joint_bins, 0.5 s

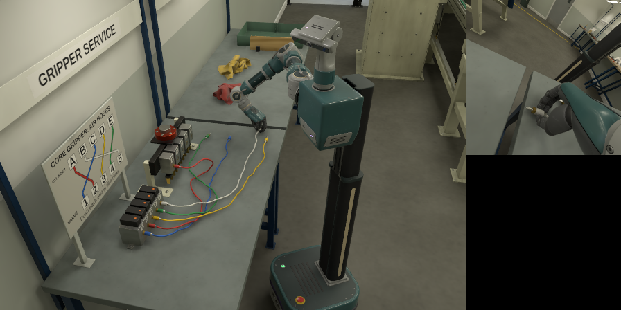R joints 88 109 -125 95 -77 88 29, 117 -517 15, -6 -5 -100, -71 71 1, 9, tips 16 36 123, 23 60 125, 6 60 125, -10 43 56, -22 42 51. Torso joints 762. Base. Camera 726 1212 1164, -21 -79 -58, -96 28 -4

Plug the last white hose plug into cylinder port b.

128 124 165 170 110 167 134 0 129 130 127 128 127 128 128 127 128 128 128 128 128 128 128 127 128 128 128
